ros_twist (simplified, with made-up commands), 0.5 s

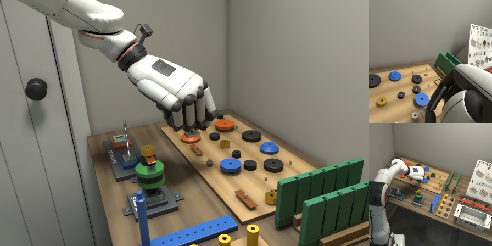R 603 -186 957, 27 1 -96, 23 -97 6, 0, tips 24 54 154, 26 77 156, 10 64 89, -14 60 80, -31 59 73. Camera 155 -610 1228, 65 66 -38, 69 -72 -5

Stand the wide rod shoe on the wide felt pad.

twist: {linear: {x: -0.015, y: 0.102, z: 0.004}, angular: {x: -0.03, y: 0.01, z: 0.71}}
gripper: {position: 0.000}
thumb: {thumb_x: 0.003, thumb_y: -0.001, thumb_z: 0.001}
index: {index_x: 0.000, index_y: 0.000, index_z: 0.000}
middle: {middle_x: 0.000, middle_y: 0.000, middle_z: 0.000}
ring: {ring_x: 0.000, ring_y: 0.000, ring_z: 0.000}
little: {little_x: -0.001, little_y: 0.002, little_z: 0.000}
